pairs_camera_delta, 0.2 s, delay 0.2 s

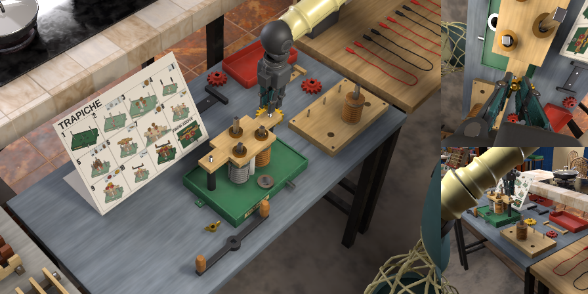R 143 -126 1730, -1 66 75, -70 -54 46, 18. Base. Camera 1407, 0 -66 -75

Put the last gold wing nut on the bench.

position x=+26 y=-35 z=+48 rotation rx=+0.0 ry=+0.1 rz=+0.2 grip=-18 | base forward=+0 left=+0 turn_left=+0.0
